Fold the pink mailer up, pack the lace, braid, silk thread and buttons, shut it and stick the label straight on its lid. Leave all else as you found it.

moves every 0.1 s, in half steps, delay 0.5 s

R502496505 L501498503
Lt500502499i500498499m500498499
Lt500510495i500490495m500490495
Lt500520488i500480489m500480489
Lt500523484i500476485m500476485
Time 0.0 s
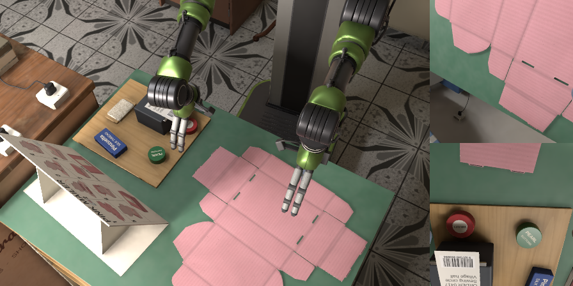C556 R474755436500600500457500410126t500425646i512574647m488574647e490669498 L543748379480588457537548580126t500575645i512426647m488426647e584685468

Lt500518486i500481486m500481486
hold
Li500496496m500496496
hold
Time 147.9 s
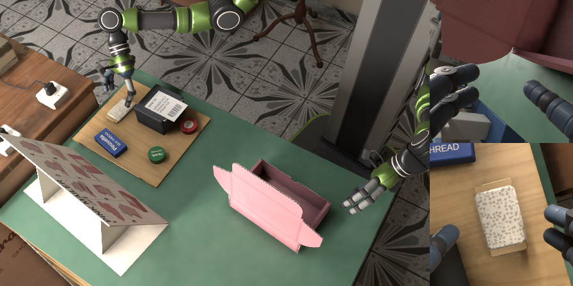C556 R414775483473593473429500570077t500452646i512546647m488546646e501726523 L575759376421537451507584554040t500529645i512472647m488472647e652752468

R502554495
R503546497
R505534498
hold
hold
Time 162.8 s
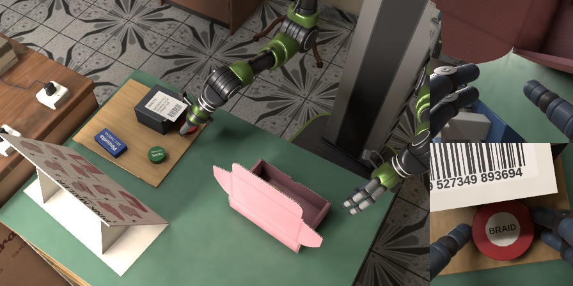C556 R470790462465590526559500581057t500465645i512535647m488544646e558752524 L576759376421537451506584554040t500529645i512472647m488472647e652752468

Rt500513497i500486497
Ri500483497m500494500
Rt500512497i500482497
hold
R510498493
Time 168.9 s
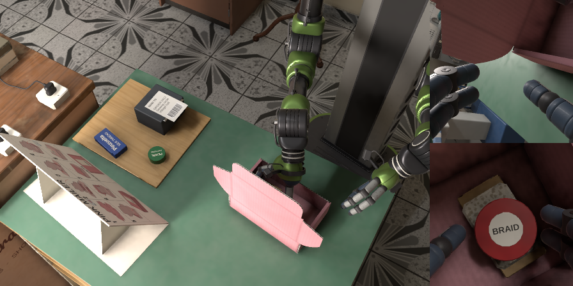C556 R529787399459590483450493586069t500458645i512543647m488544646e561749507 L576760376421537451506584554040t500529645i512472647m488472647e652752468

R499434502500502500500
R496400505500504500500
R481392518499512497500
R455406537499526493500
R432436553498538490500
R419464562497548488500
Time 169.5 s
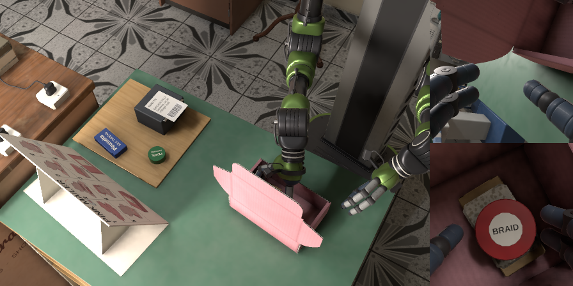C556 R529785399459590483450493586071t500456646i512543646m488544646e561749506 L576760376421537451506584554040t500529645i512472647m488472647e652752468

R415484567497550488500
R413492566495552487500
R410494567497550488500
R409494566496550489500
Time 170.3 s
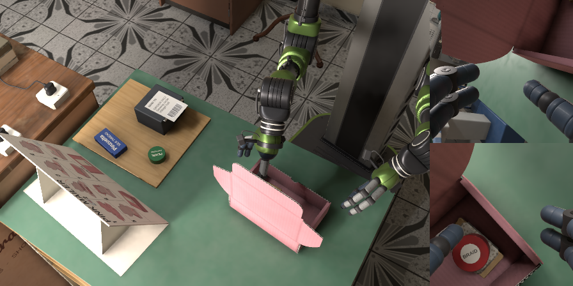C556 R513766410463593493480499598070t500456646i512543646m488544646e557749506 L576760376421537451506584554040t500529645i512472647m488472647e652752468

R363498555497534492500
R361498551498530495500
R360498549498528495500
R360498549498528495500
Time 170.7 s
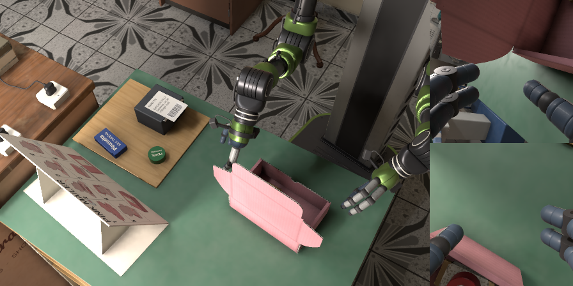C556 R497766421469595500507502600070t500456646i512543646m488544646e553749507 L576760376421537451506584554040t500529645i512472647m488472647e652752468

R361498549496528494500
R361496549496528494500
R361496549498530495500
R361496549498530495500
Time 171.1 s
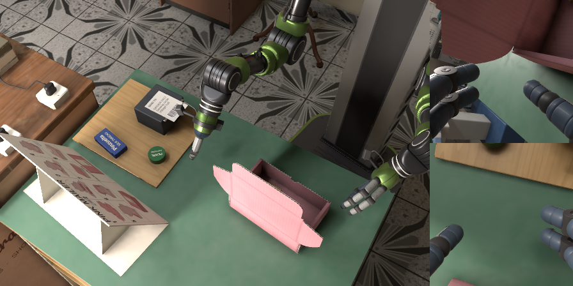C556 R476765430474597505527503596070t500456646i512543646m488544646e545747506 L576760376421537451506584554040t500529645i512472647m488472647e652752468

R361498549498530495500
R361498549496528494500
R361498549496528494500
R363500550496528494500
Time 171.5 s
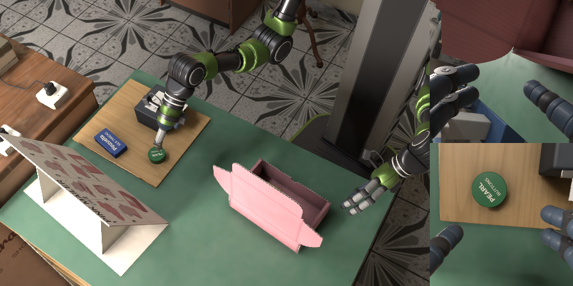C556 R454765437479598507542503591070t500456646i512543646m488544646e533742503 L576760376421537451506584554040t500529645i512472647m488472647e652752468

R377520543498526495500
R403554535499520497500
R439566523498514499500
R470552513
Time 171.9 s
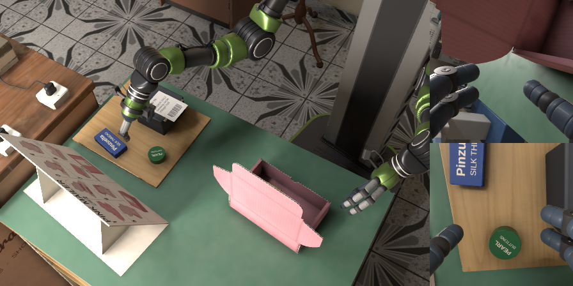C556 R431766445484598509556501583070t500456646i512543646m488544646e519734501 L575760376421537451507584554040t500529645i512472647m488472647e652752468

R491526505499502502500
R499506502
hold
hold
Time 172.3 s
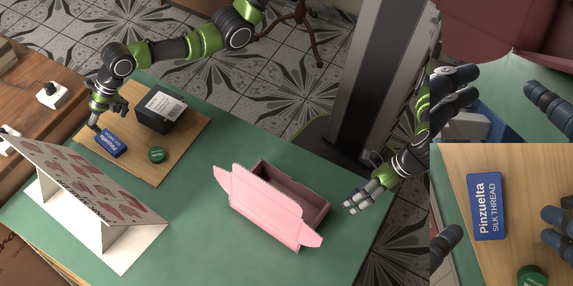C556 R411769452490599510567500574070t500456646i512543646m488544646e504722500 L575759376421537451507584554040t500529645i512472647m488472647e652752468

R506470487
R509450475500498500500
R510472463
R513516462500496500500
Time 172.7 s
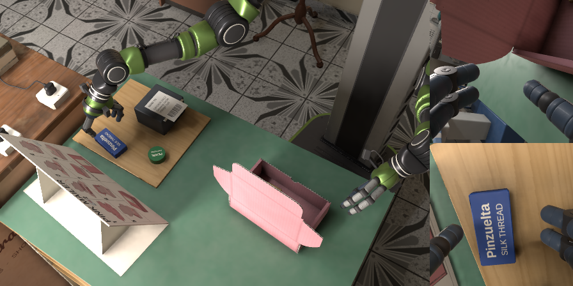C556 R406775453490599510570500572070t500456646i512543646m488544646e502719500 L575759376421537451507584554040t500529645i512472647m488472647e652752468

R511536472
R507526485
hold
hold
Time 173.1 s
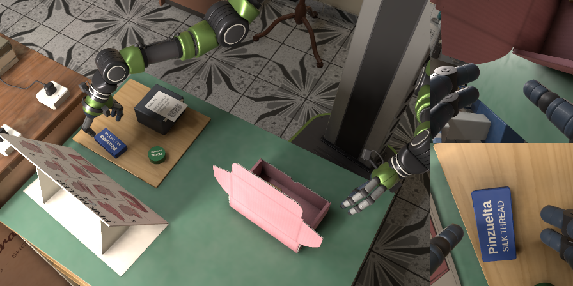C556 R407772452490599510569500572070t500456646i512543646m488544646e502719499 L575759376421537451507584554040t500529645i512472647m488472647e652752468

hold
hold
hold
R502522501500502500500t500499500i500501500
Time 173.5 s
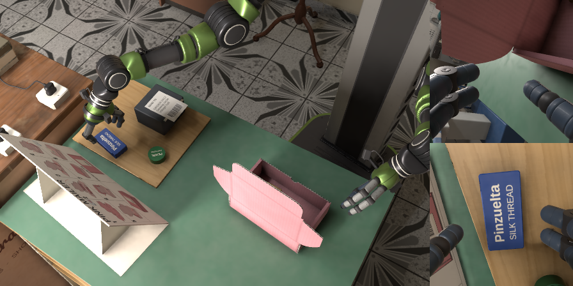C556 R408775447490599510568500573070t500456646i512543646m488544646e501717496 L575760376421537451507584554040t500529645i512472647m488472647e652752468

R502546501
R501562503
R501564503
R501558503
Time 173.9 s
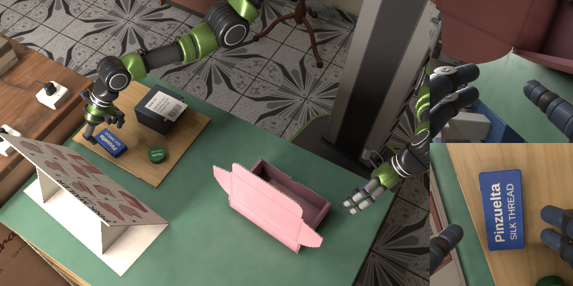C556 R408775447490599509568500573070t500456646i512543646m488544646e502717496 L575759376421537451507584554040t500529645i512472647m488472647e652752468

R504550502
R504532502
hold
hold
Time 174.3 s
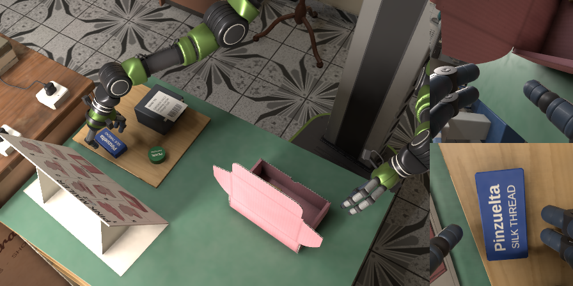C556 R408782447490599510569500573071t500455646i512544646m488544646e501717496 L575759376421537451507584554040t500529645i512472647m488472647e652752468

hold
Rm500501500
hold
Rt500505499i500495500m500495500
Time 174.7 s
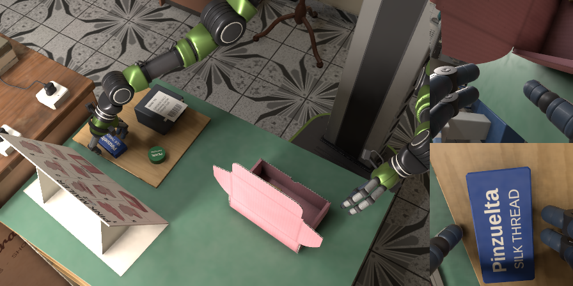C556 R408790447490599510569500573072t500455646i512544646m488544646e499714495 L575759376421537451507584554040t500529645i512472647m488472647e652752468

Rt500505500
Rt500505500i500495500
Rt500505500i500495500m500495500
Rt500505500i500495500m500495500
Rt500505500i500495500m500495500
Rt500505500i500495500m500495500
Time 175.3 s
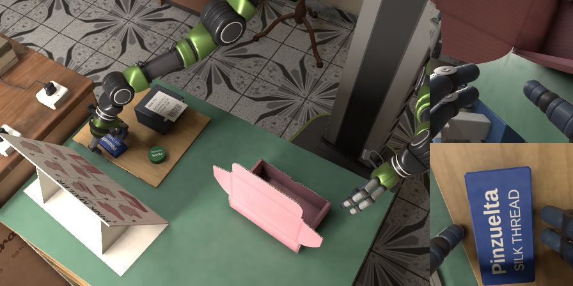C556 R408790447490599510569500573068t500458645i512542646m488543646e499714495 L575759376421537451507584554040t500529645i512472647m488472647e652752468

Rt500505500i500495500m500495500
Rt500505500i500495500m500495500
Rt500505500i500499500m500495500
Rt500499500m500495500
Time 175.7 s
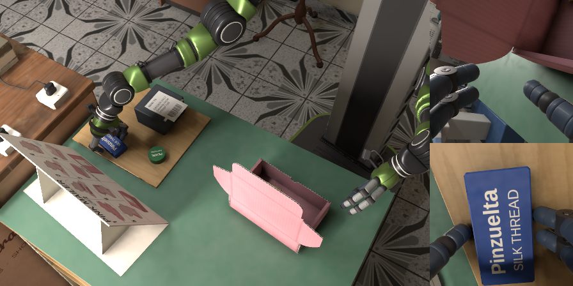C556 R408790447490599510569500573057t500464645i512536646m488539646e499714495 L575759376421537451507584554040t500529645i512472647m488472647e652752468

Rt500499500m500495500
Rm500495500
Rm500495500
Rm500495500
Rt500503500i500498500m500498500
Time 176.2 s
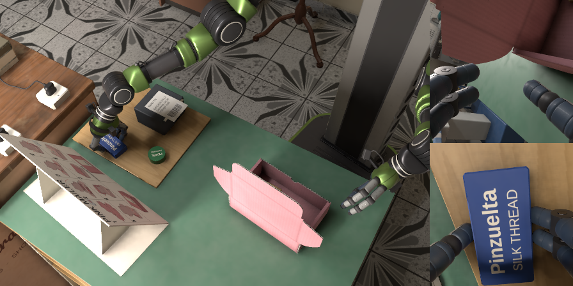C556 R408790447490599510569500573048t500469646i512533647m488536646e499714495 L575759376421537451507584554040t500529645i512472647m488472647e652752468

Rt500509498i500494499m500494499
Rt500513496i500490498m500491498
Rt500513496i500489498m500489498
Rt500512497i500488498m500488498
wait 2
R500476500
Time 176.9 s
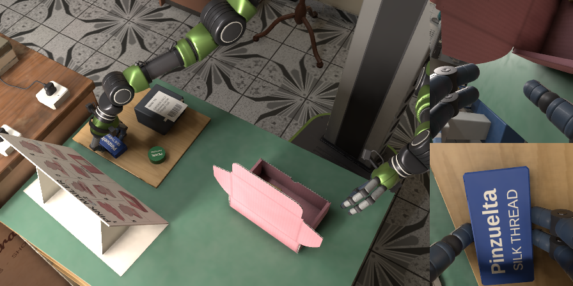C556 R408790447490599510569500573046t500470645i512532647m488533647e499714495 L575759376421537451507584554040t500529645i512472647m488472647e652752468

R500434500
R507394499
R521372496500496500500
R551384490500488500500
R583414481500478500500
R612450471498472499500
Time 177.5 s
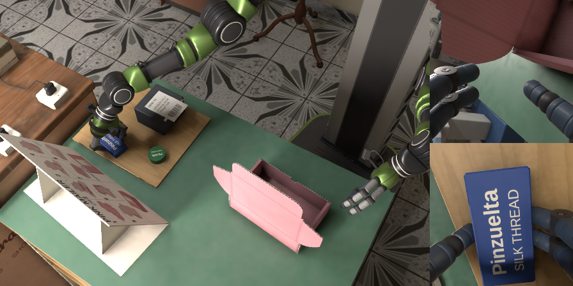C556 R408790447490599510569500573045t500471645i512532647m488532647e499714495 L575759376421537451507584554040t500529645i512472647m488472647e652752468

R629474466498466499500
R636488465498464499500
R639494464499464497500
R639496464499464497500
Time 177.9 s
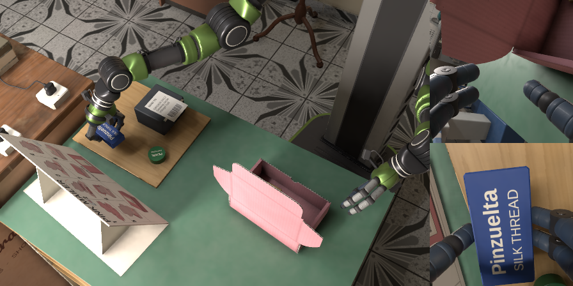C556 R410773446489599509567501574044t500470645i512532647m488532647e503720497 L575759376421537451507584554040t500529645i512472647m488472647e652752468

R639496464499462497500
R639498464498462499500
R639498464498462499500
R639498464498464499500
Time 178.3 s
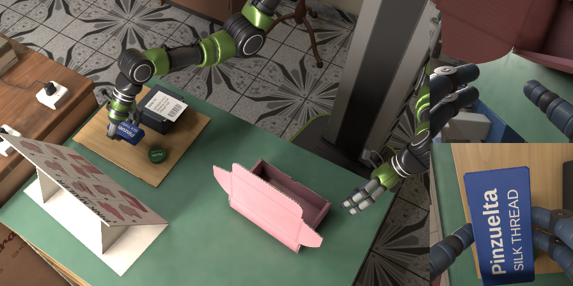C556 R429767441488599506554502584044t500470645i512532647m488532647e515731499 L575759376421537451507584554040t500529645i512472647m488472647e652752468

R638496466499464497500
R638496466499462497500
R636496465498462499500
R636498461498462499500
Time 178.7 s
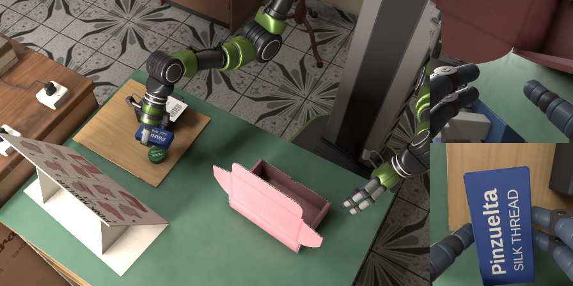C556 R450766435487599503536502593044t500470645i512532647m488532647e528739501 L575760376421537451506584554040t500529645i512472647m488472647e652752468

R635498458498460499500
R630498449498458499500
R623500441498454499500
R614500433498452499500
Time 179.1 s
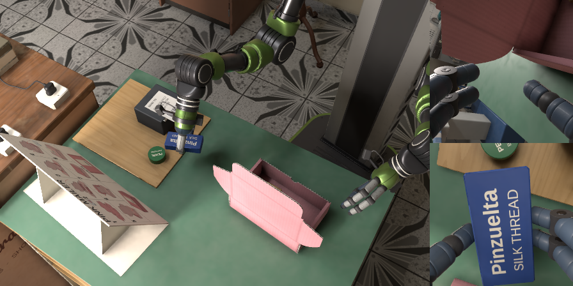C556 R472766429487599500517503599044t500470645i512532647m488532647e538744504 L576760376421537451506584554040t500529645i512472647m488472647e652752468

R607502428499452497500
R604502424497450497500
R603502423496450498500
R602502425496450498500
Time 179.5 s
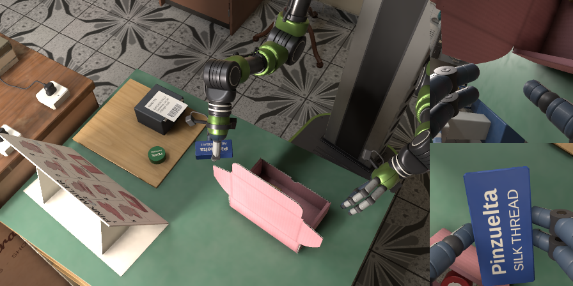C556 R494765423487599496495503600044t500470645i512532647m488532647e546747505 L576760376421537451506584554040t500529645i512472647m488472647e652752468

R600502424496450498500
R600502424496450498500
R600502424496450498500
R596510427496452498500
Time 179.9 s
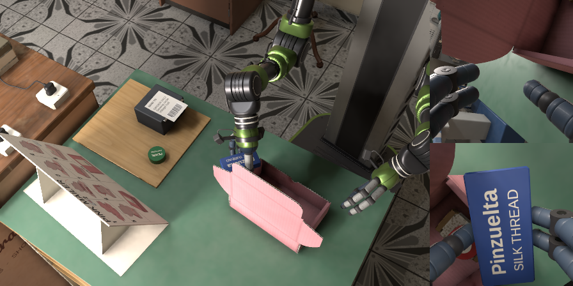C556 R511766411489599492469504595044t500470645i512532647m488532647e549746501 L576760376421537451506584554040t500529645i512472647m488472647e652752468

R590526433498456499500
R571532449498466499500
R544524470
hold
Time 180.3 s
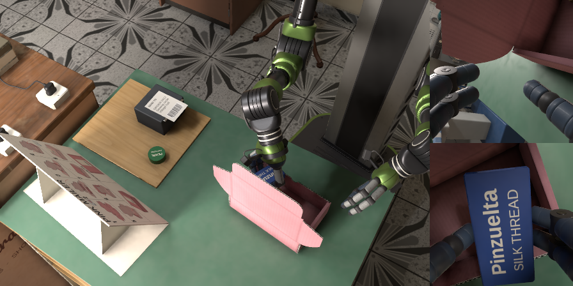C556 R527767398492599488444505582044t500470645i512532647m488532647e551744494 L576760376421537451506584554040t500529645i512472647m488472647e652752468

hold
R501500503498498499500
hold
hold
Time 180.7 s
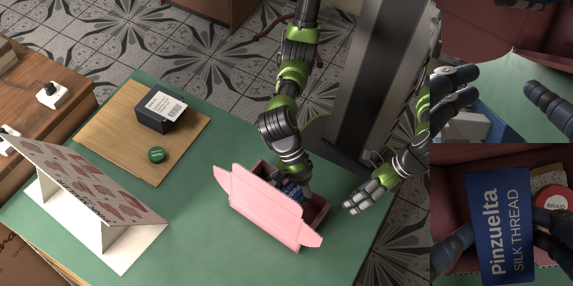C556 R542770387496599486425506566044t500470645i512532647m488532647e553740486 L576760376421537451506584554040t500529645i512472647m488472647e652752468

hold
hold
hold
hold
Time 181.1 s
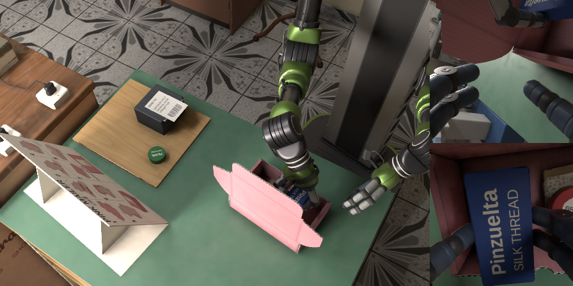C556 R544771385496599485423507563044t500470645i512532647m488532647e554740485 L576760376421537451506584554040t500529645i512472647m488472647e652752468

R498498504
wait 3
R499532502
R499566502
R501592503
R501592503
R501578503
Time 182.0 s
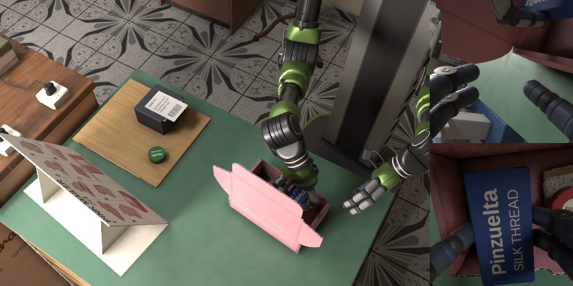C556 R544772385497599485422507563044t500470645i512532647m488532647e554740486 L576760376421537451506584554040t500529645i512472647m488472647e652752468

R501560503
R501538503t500511498i500488497m500488497
hold
hold
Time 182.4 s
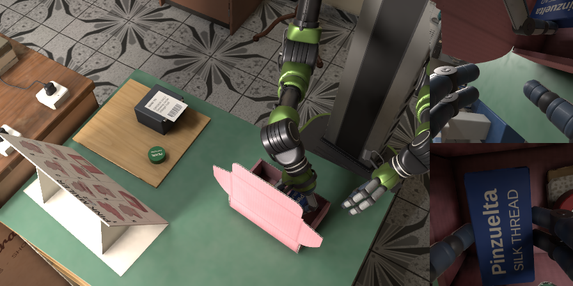C556 R544780385497599485422507563044t500470645i512532647m488532647e554741487 L576760376421537451506584554040t500529645i512472647m488472647e652752468

hold
hold
R499498502
hold
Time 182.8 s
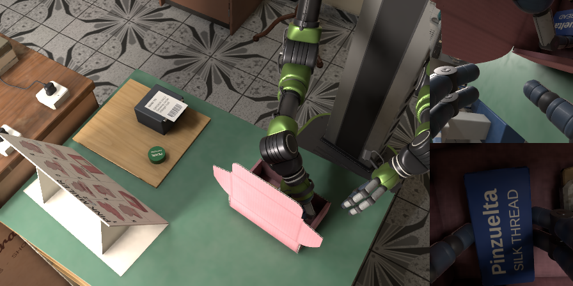C556 R544791385497599485422507563045t500470645i512532647m488532646e554741488 L576760376421537451506584554040t500529645i512472647m488472647e652752468

hold
hold
Rt500508499i500494499m500494499
Rt500501500i500499500m500499500
